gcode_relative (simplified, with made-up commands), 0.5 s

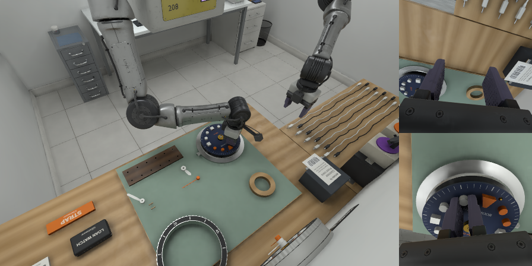R 367 17 61, 0 0 -100, 50 -86 0, 12. L 451 248 191, 0 1 -100, 100 9 0, 60. Base. Camera 736 -409 756, -52 37 -77, 56 83 2

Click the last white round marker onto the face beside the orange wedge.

T1 G91 G1 X-0.3 Y0.5 Z-11.2 A0.5 B0.4 C0.0 S0.0
